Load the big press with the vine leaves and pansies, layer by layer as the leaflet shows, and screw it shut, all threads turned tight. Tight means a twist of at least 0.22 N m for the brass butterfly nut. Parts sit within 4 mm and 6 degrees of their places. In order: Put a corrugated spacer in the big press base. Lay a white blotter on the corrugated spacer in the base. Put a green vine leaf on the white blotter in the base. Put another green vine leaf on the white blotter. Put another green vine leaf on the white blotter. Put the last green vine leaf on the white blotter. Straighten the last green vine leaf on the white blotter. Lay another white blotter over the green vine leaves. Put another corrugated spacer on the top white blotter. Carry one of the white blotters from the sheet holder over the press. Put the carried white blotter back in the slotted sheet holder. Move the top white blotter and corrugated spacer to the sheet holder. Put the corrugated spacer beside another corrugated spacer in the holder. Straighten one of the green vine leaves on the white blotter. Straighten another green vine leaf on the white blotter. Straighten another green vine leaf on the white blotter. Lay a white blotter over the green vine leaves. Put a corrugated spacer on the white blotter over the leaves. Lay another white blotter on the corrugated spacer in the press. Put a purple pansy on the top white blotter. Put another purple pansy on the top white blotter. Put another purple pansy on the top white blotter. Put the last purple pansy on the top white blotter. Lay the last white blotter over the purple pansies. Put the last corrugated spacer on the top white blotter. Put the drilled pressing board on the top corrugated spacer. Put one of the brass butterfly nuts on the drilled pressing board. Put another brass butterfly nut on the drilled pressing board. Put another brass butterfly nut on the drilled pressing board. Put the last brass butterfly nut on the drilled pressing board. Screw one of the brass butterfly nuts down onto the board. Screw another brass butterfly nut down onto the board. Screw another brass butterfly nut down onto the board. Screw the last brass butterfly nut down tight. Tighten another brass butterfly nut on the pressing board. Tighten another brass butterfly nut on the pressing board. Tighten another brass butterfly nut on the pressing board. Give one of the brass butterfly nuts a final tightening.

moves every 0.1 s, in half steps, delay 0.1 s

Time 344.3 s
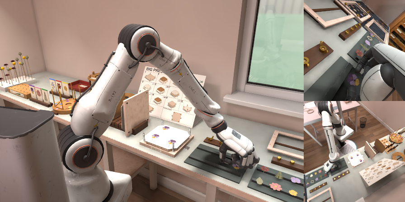C523 R586664456503600499590497457021t524537655i524596656m509562605r486557593l470555584e488527427

Ri500495500
Ri500495500
Rt500501500i500495500
Rt499498500i500499500
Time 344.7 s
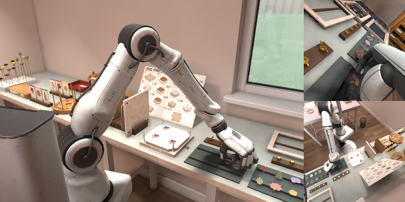C523 R586664456503600499590497457015t524540655i524592656m509562605r486557593l470555584e488527427

Rt499500499i500499499m500500497r500501498l500501498
Rt500502499i500498499m500500496r500501496l501501497
Ri500497500m500500496l501501497
Rm500500496r499501496l500501497
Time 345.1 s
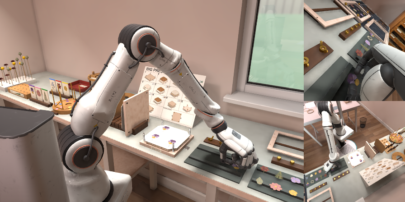C523 R586664455503600499590497457016t524539654i525591656m509562602r486558591l470556582e489527427

hold
hold
R497498500
R497494500
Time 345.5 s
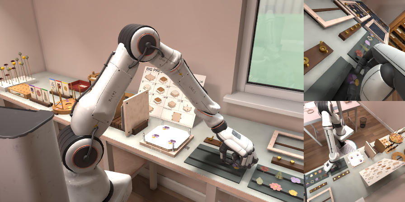C523 R586664455503600499590497457015t524539654i524591657m509562599r486558588l469557580e488527427

R497488500
R499482499
R499476499
R499478499
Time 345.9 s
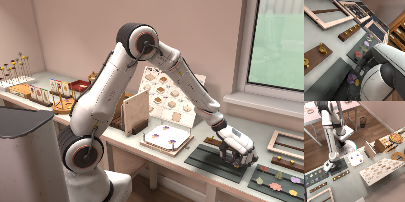C523 R586661456503600499590497457015t524539654i524590657m509562599r486558588l469557579e487527426

hold
hold
hold
hold
hold
